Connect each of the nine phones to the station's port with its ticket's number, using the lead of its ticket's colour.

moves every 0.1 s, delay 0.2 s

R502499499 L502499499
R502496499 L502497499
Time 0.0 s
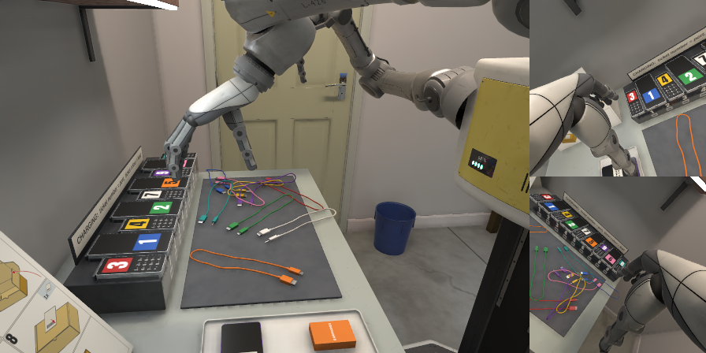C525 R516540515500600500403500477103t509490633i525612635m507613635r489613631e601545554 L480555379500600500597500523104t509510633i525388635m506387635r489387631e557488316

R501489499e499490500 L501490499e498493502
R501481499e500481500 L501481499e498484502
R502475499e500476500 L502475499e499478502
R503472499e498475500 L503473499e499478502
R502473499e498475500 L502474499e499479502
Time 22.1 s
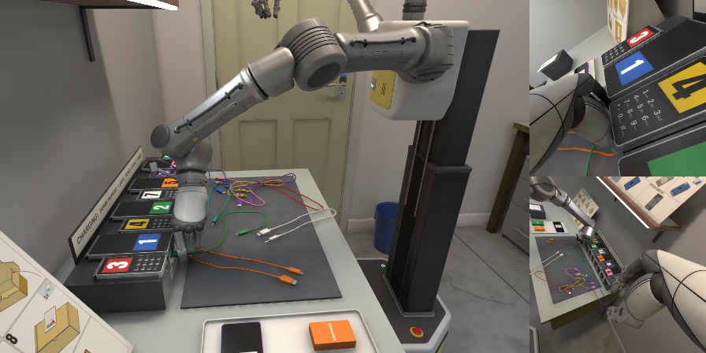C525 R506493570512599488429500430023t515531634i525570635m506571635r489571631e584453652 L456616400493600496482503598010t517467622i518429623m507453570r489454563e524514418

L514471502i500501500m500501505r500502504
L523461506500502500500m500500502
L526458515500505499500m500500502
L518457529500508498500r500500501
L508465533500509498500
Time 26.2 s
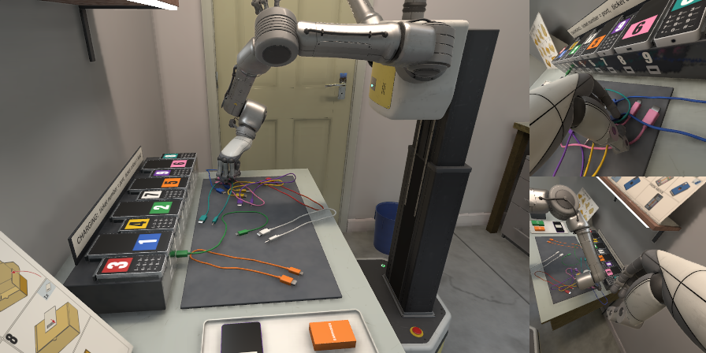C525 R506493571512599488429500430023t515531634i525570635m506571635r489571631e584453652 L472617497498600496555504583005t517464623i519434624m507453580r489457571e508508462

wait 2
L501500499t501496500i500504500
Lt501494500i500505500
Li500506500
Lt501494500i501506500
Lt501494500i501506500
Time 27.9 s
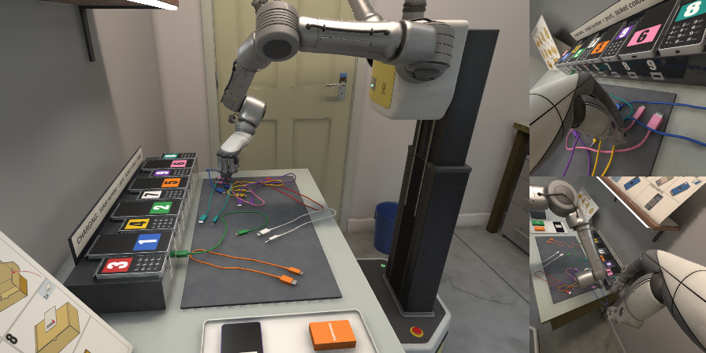C525 R506493571512599488429500430023t515531634i525570635m506571635r489571631e584453652 L472613496498600497555504583000t519453622i520443624m507453574r490457565e509505461

Lt503478488m500500497r500499497
L502498498t503478488m500499497
L507490493500504500500t503478488r499499499
L513481487500508500500t503478488m500499498r499498499
L518475483501510500500t503478488m500499499
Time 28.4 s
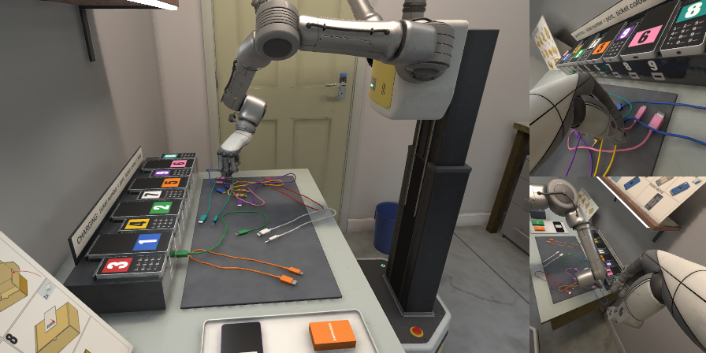C525 R506493571512599488429500430023t515531634i525570635m506571635r489571631e584453652 L473612496498600496556504583000t519453622i520443624m507453569r490455561e509504461

L521473480501512500500t503478488
L522475477500513499500t503478488
L523480475500513499500t503478488
L525489473501513499500t503478488e515481472
L526498471500513499500t503478488
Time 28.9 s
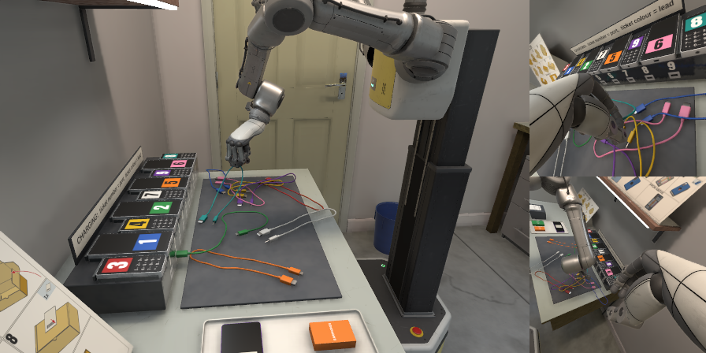C525 R506493571512599488429500430023t515531634i525570635m506571635r489571631e584453652 L482600486497600498572503569000t519453622i520443624m507451568r489453560e514490448

L526503470500513499500t503478488
L526505469500512499500t503478488
L527506469500512499500t503478488
L527507470500513499500t503478488
L527510472500513499500t503478488e522510459
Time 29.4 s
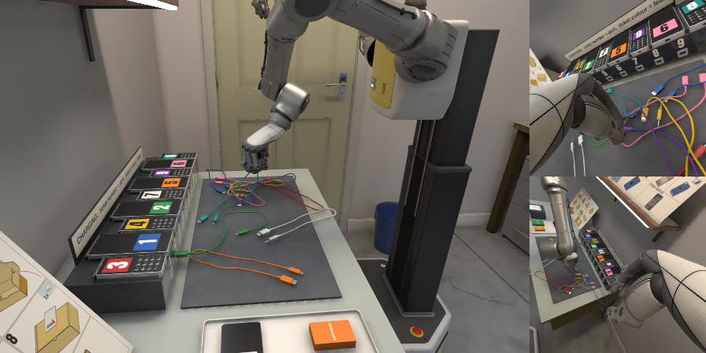C525 R506493571512599488429500430023t515531634i525570635m506571635r489571631e584453652 L496600471498600499586502550000t519453622i520443624m507451568r489453560e523484431

L526513473500512499500t503478488e527521451
L525516474501512500500t503478488e531526451
L524519475501512500500t503478488e533527454
L523523478500511500500t503478488e532529459
L520525482500510500500t503478488e529530467
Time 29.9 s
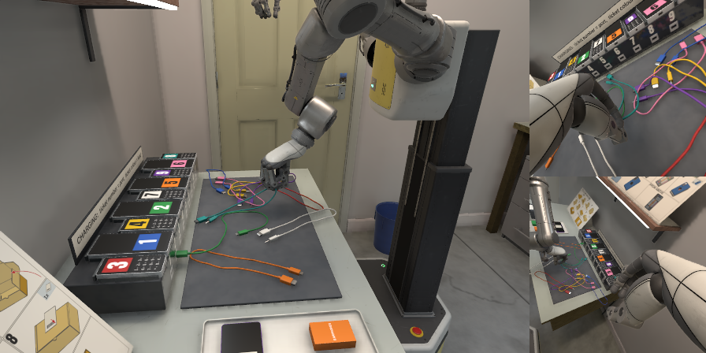C525 R506493570512599488429500430023t515531634i525570635m506571635r489571631e584453652 L510607457499600500596501528000t519453622i520443624m507451568r489453560e536490409

L512523489500506500500t503478488e518528480
L504518496t503478488e505520492
L501511500t503478488
Lt503478488
Lt503478488
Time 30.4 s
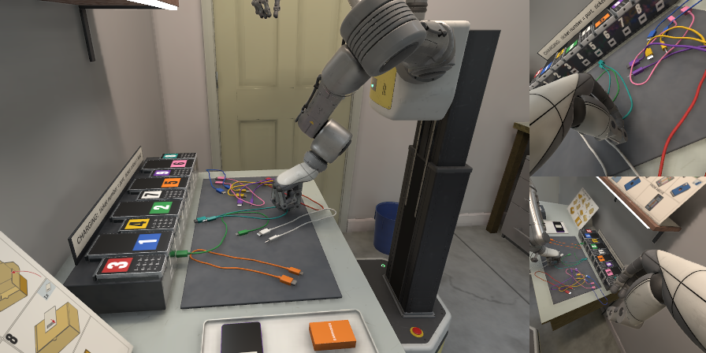C525 R506493570512599488429500430023t515531634i525570635m506571635r489571631e583453652 L516618450500600500599500517000t519453622i520443624m507451568r489453560e548504395

Lt503478488
Lt503478488
Lt503478488
L500499502t503478488
Lt503478488
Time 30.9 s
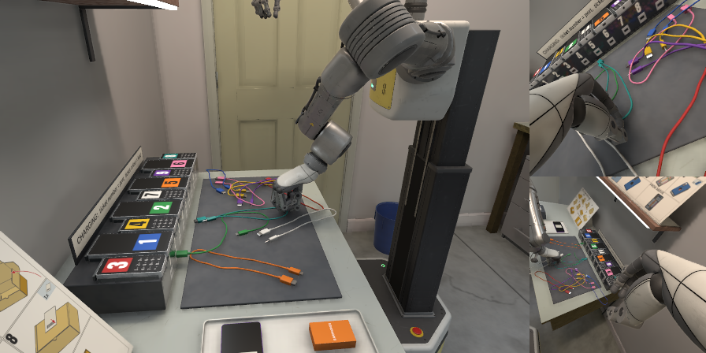C525 R506493570512599488429500430023t515531634i525570635m506571635r489571631e583453652 L516619450500600500599500517000t519453622i520443624m507451568r489453560e547505395

Lt503478488
Lt503478488
Lt503478488
Lt503478488
Lt502482492i504519489m500500501r500500501
Lt498501505i500499504m500500502r501502505
Lt494527512i497472511m500501507r501503507
Lt493538511i497462510m500501511r500501506
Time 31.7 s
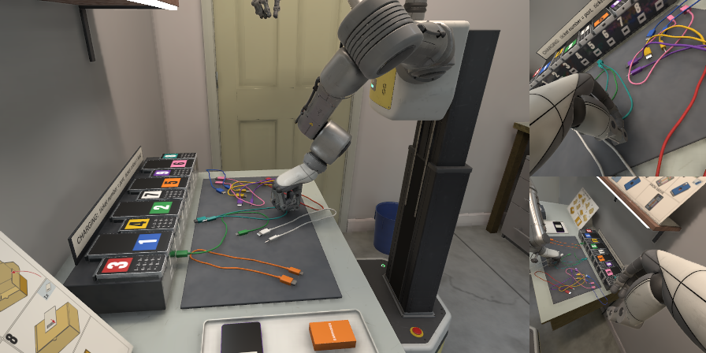C525 R506493570512599488429500430023t515531634i525570635m506571635r489571631e583453652 L516619451500600500599500517000t519453622i520443624m507451568r489453560e547505395

Lt493538506i497462506m500501509r500501506
Lt494533501i498467501m500500506
Lt496529498i500485499m500500502r500501503
Lt495532496i500501500
Lt496524497i500507501
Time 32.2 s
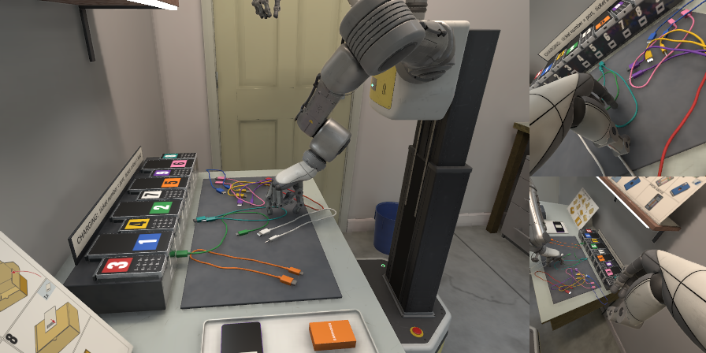C525 R506493571512599488429500430023t515531634i525570635m506571635r489571631e583453652 L515617451499600500599501517034t514477634i516401635m507453579r489456570e547504395

Li500508501
Lt501495502i500509501
Lt501490503i500511501
Lt502488503i501512501
Lt502487502i501512501
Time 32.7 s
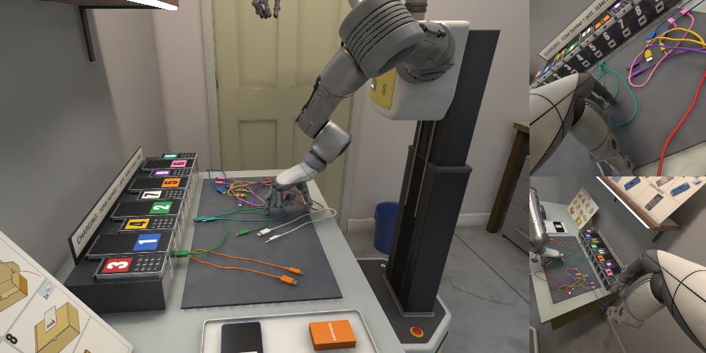C525 R506493571512599488429500430023t515531634i525570635m506571635r489571631e583453652 L516618451499600500599501517064t510505631i516397635m507453580r489457571e547505395

L502503500t501489502
L501502500t501478501i501522500m500500498r500499498
L501500500t502466498i502534497m500500496r500500497
L502498499t502464496i503534496r500500497
L501497499t501479497i502514496m500500497r500500497
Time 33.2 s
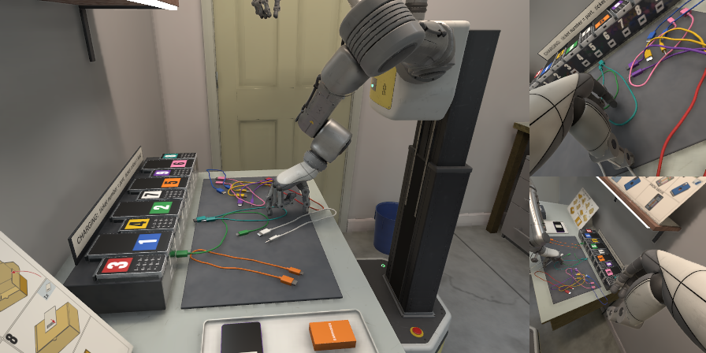C525 R506493571512599488429500430023t515531634i525570635m506571635r489571631e583453652 L516617451499600500599501517053t511497634i516404635m507453580r489457571e547504395

L501494500t496522501i498473503m500500502r500500503
L501493501m500501504
L501493501m500500504
L501493500
L501492500
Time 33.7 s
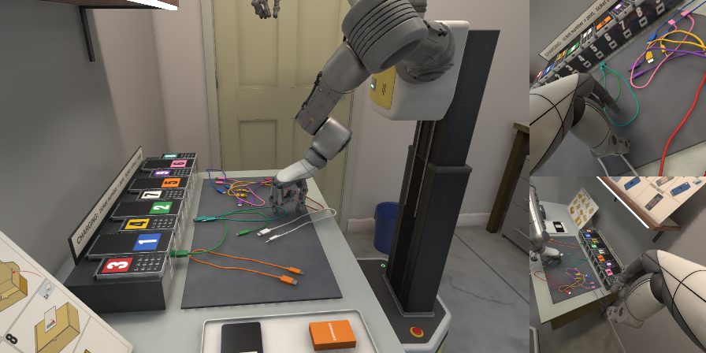C525 R506493570512599488429500430023t515531634i525570635m506571635r489571631e583453652 L516616451500600500599500517039t512487634i516411636m507453578r489457570e548503394

L501491500
L501489500
L501486500
L501484500
L501481501
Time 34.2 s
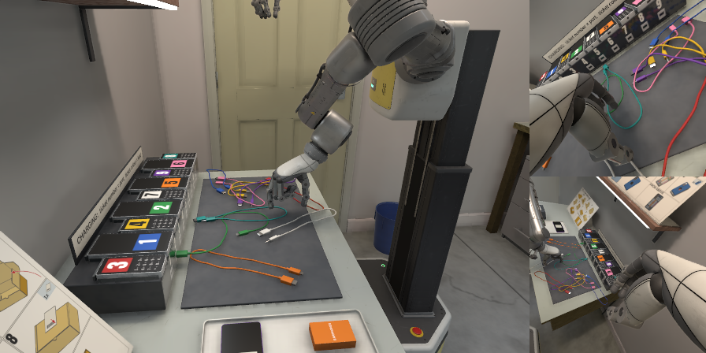C525 R506493570512599488429500430023t515531634i525570635m506571635r489571631e583453652 L516611451500600500599500517049t511494634i516405636m507453580r489457571e551500393

L501478501e509483498
L501477500e511482498
L501477500e512482497
L501482501
L501490501
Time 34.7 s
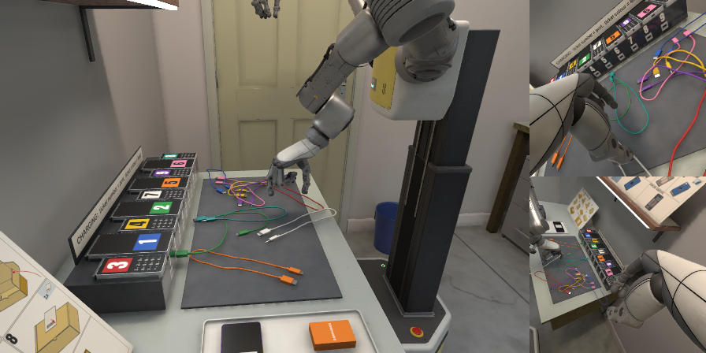C525 R506493570512599488429500430023t515531634i525570635m506571635r489571631e583453652 L516601451500600500599500517049t511494634i516405636m507453580r489457571e556492392

hold
hold
hold
L494501505500486500500t500497498i500501499
L488502510500471500500t501493495i500505496
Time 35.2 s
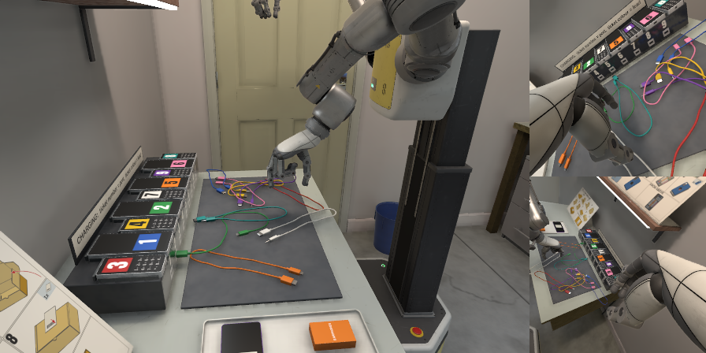C525 R506493570512599488429500430023t515531634i525570635m506571635r489571631e583453652 L516596451500600500599500517049t511494634i516405636m507453580r489457571e559489391

L483501514500465500500t502491492i500508493
L481500515500464500500t502490490i500509490e453513536
L482500515500464500500t502490493i500509492e457512538
L483499514499465500500t502491496i501509495
L483499514499465500500t501493499i501510498
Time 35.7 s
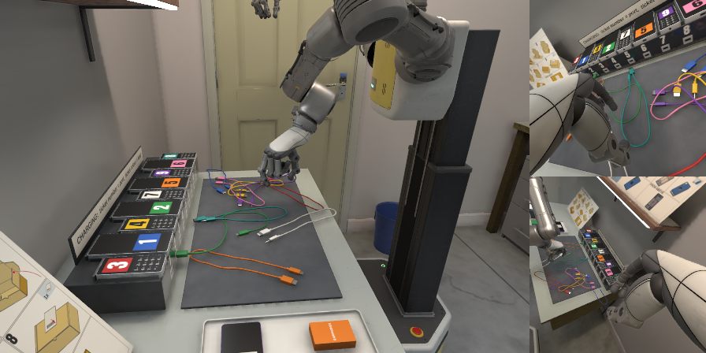C525 R506493570512599488429500430023t515531634i525570635m506571635r489571631e583453652 L509597455500600501580500560034t514484626i516414628m507453580r489457571e541494403

L483499514500465500500i501506500
L482500514500464500500i500505500
L481500514500465500500t500497500i500504500
L482500514500465500500
L483499513500465500500t500496500i500502500
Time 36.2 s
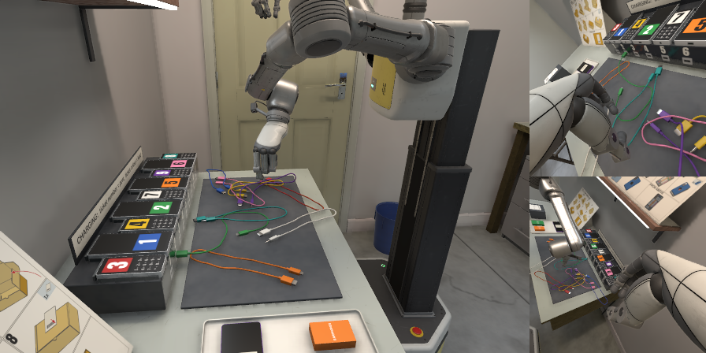C525 R506493571512599488429500430023t515531634i525570635m506571635r489571631e584453652 L499597463500600500527500596019t516474622i517426624m507453580r489457571e525501419

L483499513500465500500t500496499i501505498m500500499r500500499
L482500513500465500500t500499500i500501500m499500500r501500500e488515522
L482500513500466501500t500499500i500501500r501500500e489510522
L482500513500466501500i500498501m500500501r500500501e490507522
L482499512500465501500r499500500e492509519
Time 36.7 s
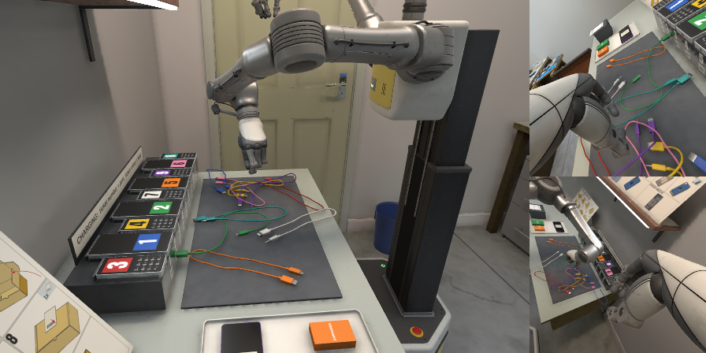C525 R506493571512599488429500430023t515531634i525570635m506571635r489571631e584453652 L489597470501600500461501592012t516470622i518431623m507453580r489457571e517510430

L482500512501465501500
L483499513501465501500
L483499513501465500500
L483500512500466500500
L482500512500465501500
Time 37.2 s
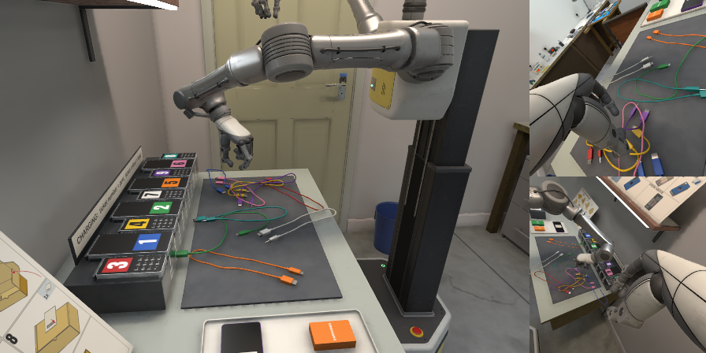C525 R506493571512599488429500430023t515531634i525570635m506571635r489571631e584453652 L479597478500600499413500549012t516469622i518429624m507453580r489457571e513516440

L483500513500465501500
L483501512501465501500
L484503512501465501500
L485505511500466502500
L488512509500466501500
